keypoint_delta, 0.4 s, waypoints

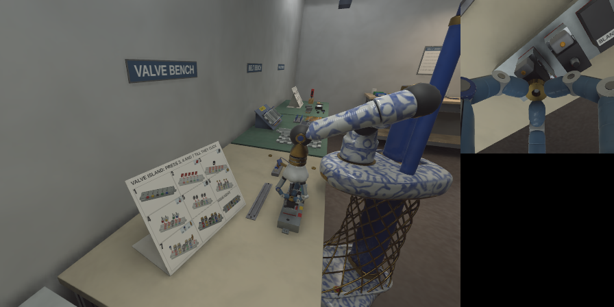R 240 468 689, 0 100 0, 100 0 -4, 19, tips 0 -18 132, 15 8 132, -15 8 132. Base. Camera 565, 0 38 92, 100 -1 0

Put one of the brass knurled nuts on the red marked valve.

R500502500515501501484501498t500503499i496498498m502497499 B500500500
